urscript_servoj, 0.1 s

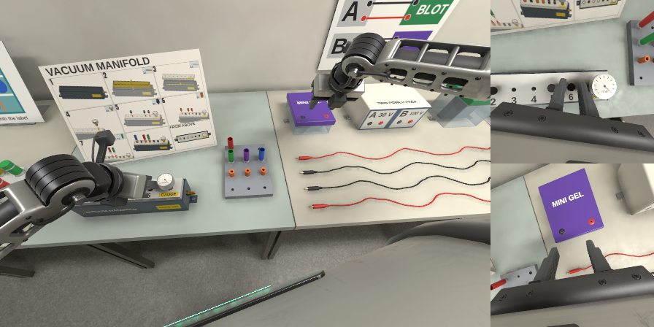R joints 73 71 -84 105 -122 67 61, 498 -387 165, 43 -16 -89, -35 -94 0, 50. L joints 36 47 -57 122 -141 74 35, 424 137 105, 43 -23 -87, -47 -88 0, 22. Torso joints 474. Base. Head -18 54. Camera 110 -22 537, 56 -18 -81, -31 -95 0
servoj([1.2798, 1.2381, -1.4744, 1.8247, -2.1240, 1.1618, 1.0629]) # right
rq_move(140) # right
servoj([0.6275, 0.8242, -1.0007, 2.1288, -2.4642, 1.2845, 0.6129]) # left
rq_move(203) # left
set_torso([0.474])
set_base([0.000, 0.000, 0.0000])
set_head([-0.3138, 0.9433])

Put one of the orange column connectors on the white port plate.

servoj([0.6778, 0.8239, -0.9711, 2.1698, -2.4062, 1.3571, 0.6219]) # left
set_base([0.000, 0.000, 0.0001])
